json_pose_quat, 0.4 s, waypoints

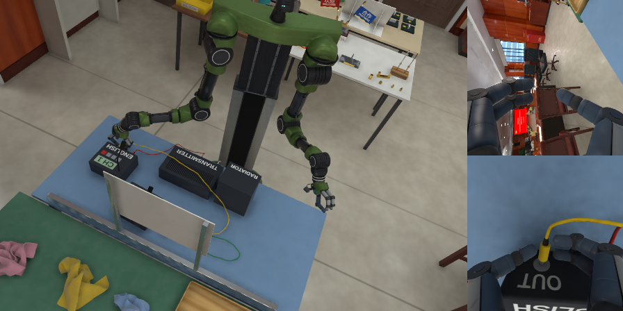R 260 -658 31, 11 -4 -99, 6 100 -3, 21, tips 0 -20 129, 12 19 130, -12 18 131. L 530 431 287, 88 41 -26, -24 -11 -97, 32, tips 0 25 130, 12 -24 131, -12 -24 130. Base. Camera 1406 -75 1631, -62 2 -78, -17 97 16
{"right": {"position": [0.260, -0.658, 0.031], "rotation": [0.054, 0.027, 0.998, -0.017], "gripper": 0.021, "thumb": [0.000, -0.020, 0.129], "index": [0.012, 0.019, 0.130], "middle": [-0.012, 0.018, 0.131]}, "left": {"position": [0.530, 0.431, 0.287], "rotation": [0.513, -0.670, 0.427, -0.327], "gripper": 0.032, "thumb": [0.000, 0.025, 0.130], "index": [0.012, -0.024, 0.131], "middle": [-0.012, -0.024, 0.130]}, "base": [0.000, 0.000, 0.000]}

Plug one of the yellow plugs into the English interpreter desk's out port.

{"right": {"position": [0.256, -0.657, 0.030], "rotation": [0.053, 0.049, 0.997, -0.018], "thumb": [0.000, -0.019, 0.128], "index": [0.012, 0.018, 0.131], "middle": [-0.012, 0.019, 0.131]}, "left": {"rotation": [0.512, -0.670, 0.426, -0.327], "middle": [-0.012, -0.024, 0.131]}}
